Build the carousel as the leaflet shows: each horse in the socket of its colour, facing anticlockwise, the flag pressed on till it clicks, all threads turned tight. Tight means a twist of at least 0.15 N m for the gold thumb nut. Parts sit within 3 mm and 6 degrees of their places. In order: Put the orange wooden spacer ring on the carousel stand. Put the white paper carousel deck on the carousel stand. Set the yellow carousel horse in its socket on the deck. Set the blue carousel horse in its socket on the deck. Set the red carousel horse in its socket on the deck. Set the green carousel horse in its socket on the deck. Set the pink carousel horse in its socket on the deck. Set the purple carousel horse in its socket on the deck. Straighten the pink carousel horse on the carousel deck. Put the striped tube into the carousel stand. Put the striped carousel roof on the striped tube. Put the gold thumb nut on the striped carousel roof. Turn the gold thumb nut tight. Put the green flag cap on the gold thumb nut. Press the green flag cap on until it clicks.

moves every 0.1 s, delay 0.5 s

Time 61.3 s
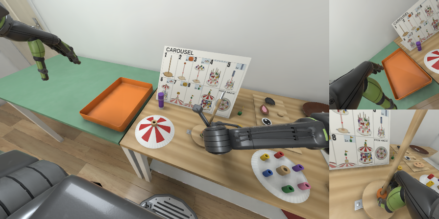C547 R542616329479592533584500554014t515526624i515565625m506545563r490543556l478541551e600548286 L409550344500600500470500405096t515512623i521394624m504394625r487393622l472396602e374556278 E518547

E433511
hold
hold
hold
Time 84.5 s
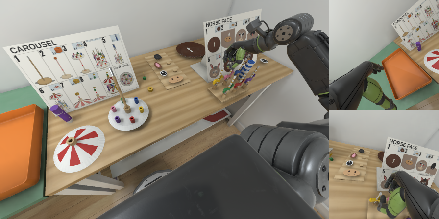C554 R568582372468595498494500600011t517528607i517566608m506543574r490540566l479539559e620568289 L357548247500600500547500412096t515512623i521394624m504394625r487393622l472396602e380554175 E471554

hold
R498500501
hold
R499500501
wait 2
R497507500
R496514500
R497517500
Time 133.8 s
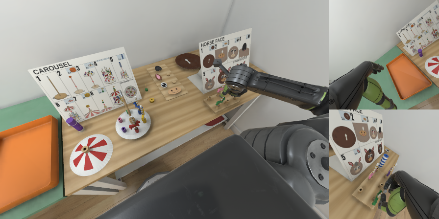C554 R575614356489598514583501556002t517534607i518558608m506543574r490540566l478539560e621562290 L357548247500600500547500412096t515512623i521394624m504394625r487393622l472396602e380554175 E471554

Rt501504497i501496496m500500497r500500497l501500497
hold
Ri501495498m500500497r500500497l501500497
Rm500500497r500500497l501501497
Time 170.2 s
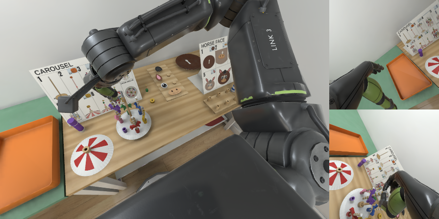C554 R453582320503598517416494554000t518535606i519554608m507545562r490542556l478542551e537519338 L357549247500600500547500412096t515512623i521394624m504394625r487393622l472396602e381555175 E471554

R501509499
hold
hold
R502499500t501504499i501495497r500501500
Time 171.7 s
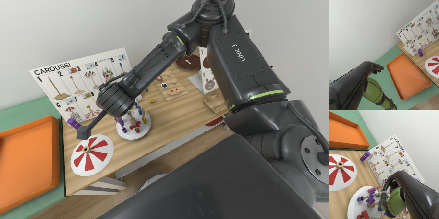C554 R452601320504598518420493560000t518535607i519553608m507545562r490543556l478542551e529530340 L357549247500600500547500412096t515512623i521394624m504394625r487393622l472396602e381555175 E471554

R501502499499499500500
R500505499e498501500
R500506499499499500500
R500507499
R501509499
R502511499
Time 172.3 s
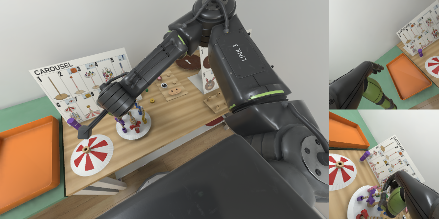C554 R453601320504598517420493559000t518535607i519553608m507545562r490543556l478542551e529531340 L357549247500600500547500412096t515512623i521394624m504394625r487393622l472396602e381555175 E471554

R502512500
R501510500
R501506500
hold
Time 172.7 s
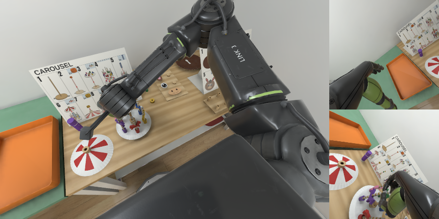C554 R452604319504599516419494559000t518535607i519553608m507545562r490543556l478542551e528532341 L357549247500600500547500412096t515512623i521394624m504394625r487393622l472396602e381555175 E471554

hold
hold
hold
hold
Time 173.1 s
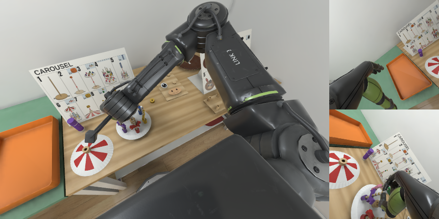C554 R452609319504599516419494559000t518535607i519553608m507545562r490543556l478542551e527536341 L357549247500600500547500412096t515512623i521394624m504394625r487393622l472396602e381555175 E471554

hold
hold
hold
Rt500502499i500498498
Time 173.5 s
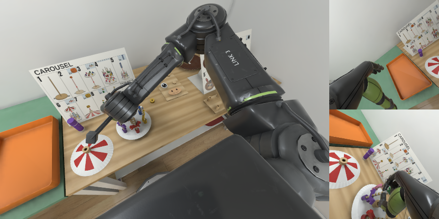C554 R452610319504599516419494559000t518535607i519553608m507545562r490543556l478542551e527536341 L357549247500600500547500412096t515512623i521394624m504394625r487393622l472396602e381555175 E471554

Rt500499500i500501500
Rt500497500i500502500
Rt500495500i500504500
Rt500492501i499510500m500499503r500499502l500499502
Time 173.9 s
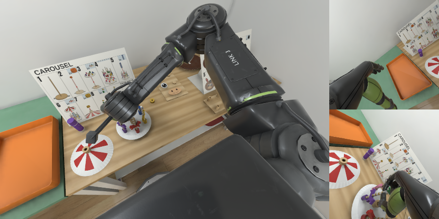C554 R452609320504599516419494559000t518535607i519554608m507545562r490543556l478542551e527536341 L357549247500600500547500412096t515512623i521394624m504394625r487393622l472396602e381555175 E471554

Rt500497500m500498507r500497504l500499503
Ri499505500m500498507r500498506l501498506
Rt499502499m499499507r500500504l501499503
Rm499500505r500500503l501498503
Rr500500502l501499503
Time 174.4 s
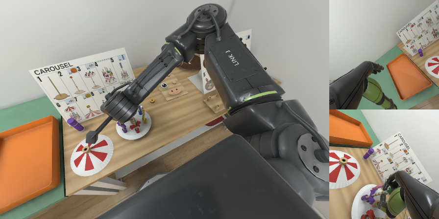C554 R452610320504599516419494559008t518529607i519559608m507545563r490543557l478542551e527536341 L357549247500600500547500412096t515512623i521394624m504394625r487393622l472396602e381555175 E471554

Rm500501502r500500502
Rr500500502l500500502
Rt500499500i499501499r500500502
R501493499l500500501
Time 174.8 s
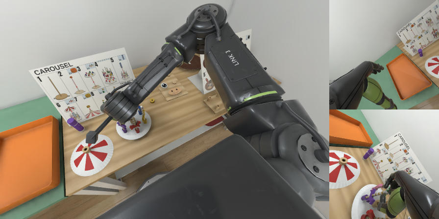C554 R452610319504599516419494559010t517529606i518564608m506543572r490541562l479540556e527536341 L357549247500600500547500412096t515512623i521394624m504394625r487393622l472396602e381555175 E471554

R501483500i500501500
R500479503499495500500e511485499
R499483506495486499500e523489502
R497489510492479499500e529496504
R495493513491476500500e528500504
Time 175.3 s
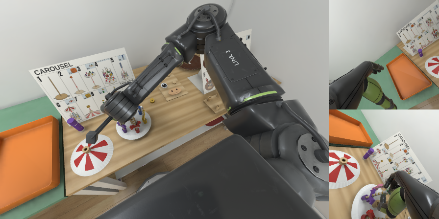C554 R452609319504599516419494559011t517529606i517565607m506544574r490541566l479539559e527535341 L357549247500600500547500412096t515512623i521394624m504394625r487393622l472396602e381555175 E471554

R495495513490474500500
R494495512490474500500
R493494512490475500500
R493495512491475500500
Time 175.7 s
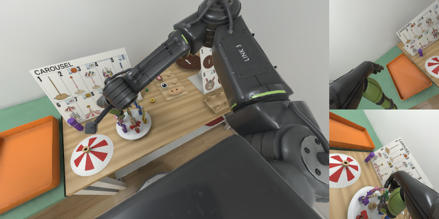C554 R451602322503599511410498544011t517529606i518566608m506544574r490541566l479539560e536531342 L357549247500600500547500412096t515512623i521394624m504394625r487393622l472396602e381555175 E471554

R494496512491475500500
R497497511491476500500
R498500508491479501500
R498507505494487501500
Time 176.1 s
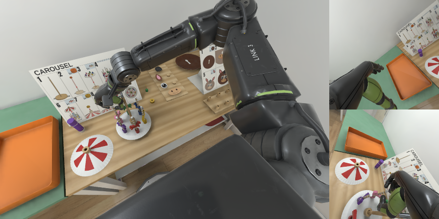C554 R447600327502600495400502503011t517529606i518566608m506544574r490541566l479539560e543533343 L357549247500600500547500412096t515512623i521394624m504394625r487393622l472396602e381555174 E471554

R499511502498494500500
hold
R501501499
hold
